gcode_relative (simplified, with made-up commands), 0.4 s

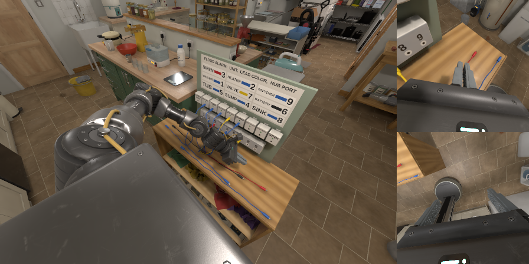R 391 -383 442, 0 0 -100, 0 -100 0, 110. L 521 200 127, 45 -62 -64, -81 -59 0, 4. Base. Head 48 47. Camera 104 59 745, 46 51 -73, 74 -67 0

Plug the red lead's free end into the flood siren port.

T2 G91 G1 X11.0 Y-73.7 Z-53.7 A-0.1 B0.0 C-12.0 S7.1
